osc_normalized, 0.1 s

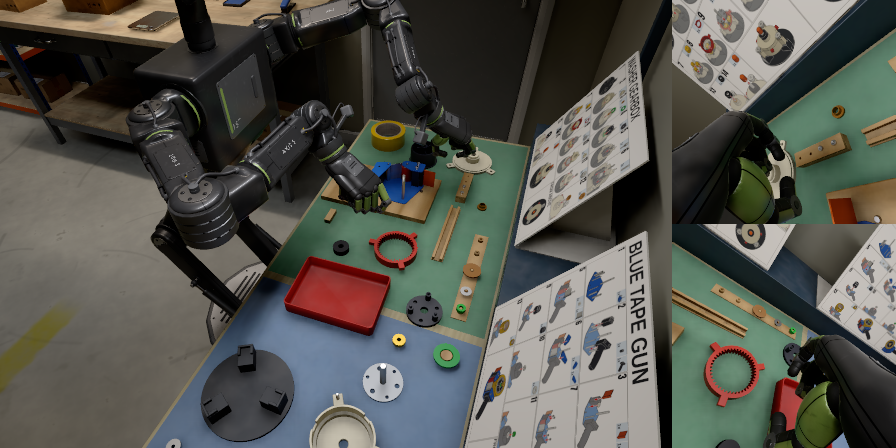R 447 -122 152, 0 0 -100, 98 -18 0, 27, tips 16 18 107, 16 76 108, 6 43 74, -10 40 66, -21 39 59. L 574 168 117, -8 26 -96, -96 -27 0, 10, tips 17 -29 106, 18 -64 108, 7 -44 74, -10 -40 66, -22 -39 59. Base. Camera 712 -769 799, -33 63 -70, 92 40 -7

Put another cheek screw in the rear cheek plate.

[0.000, -0.002, 0.000, 0.000, 0.000, 0.000, 0.45, 0.000, 0.000, 0.000, 0.000, 0.000, 0.000, 0.000, 0.000, 0.000, 0.000, 0.000, 0.000, 0.000, 0.000, 0.000, 0.082, 0.016, -0.060, 0.004, -0.003, 0.097, 0.80, 0.000, 0.000, 0.000, 0.000, 0.000, 0.000, 0.000, 0.000, 0.000, 0.000, 0.000, 0.000, 0.000, 0.000, 0.000, 0.000, 0.000, 0.000]
